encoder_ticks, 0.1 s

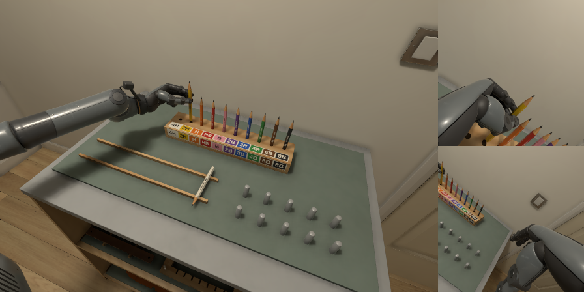R joints 51 92 -31 118 92 -66 22, 565 -279 332, 0 1 -100, 92 38 0, 96, tips 17 -13 122, 29 106 123, 6 107 125, -18 107 121. L joints -1 54 -4 99 103 -11 34, 643 368 154, 57 -81 -14, -82 -57 -4, 6, tips 17 -36 123, 24 -58 125, 6 -58 125, -13 -42 57. Torso joints 643. Base. Camera 209 -131 562, 56 46 -69, 66 -75 4
2627,3096,1692,3396,3094,1294,2297,96,17,-13,122,29,106,123,6,107,125,-18,107,121,2042,2664,2007,3174,3217,1924,2440,6,17,-36,123,24,-58,125,6,-58,125,-13,-42,57,643,0,0,2048

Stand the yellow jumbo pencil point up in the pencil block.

2627,3097,1692,3397,3093,1294,2297,96,17,-13,122,29,106,124,6,107,125,-18,107,121,2042,2645,2018,3166,3222,1909,2416,0,18,-46,120,24,-52,123,6,-52,122,-13,-41,57,643,0,0,2048
